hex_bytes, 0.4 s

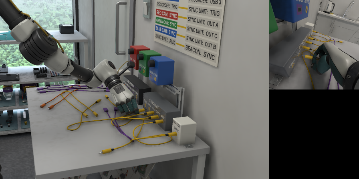R 23 479 1136, 46 89 -3, 26 -17 -95, 0, tips 16 37 106, 19 53 109, 7 45 63, -10 43 56, -22 42 51. Base. Camera 494, 1 31 95, 100 -3 0

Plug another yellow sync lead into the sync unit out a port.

8097FC809800800800FFF800800800800800800800800800800800800800800800800800800
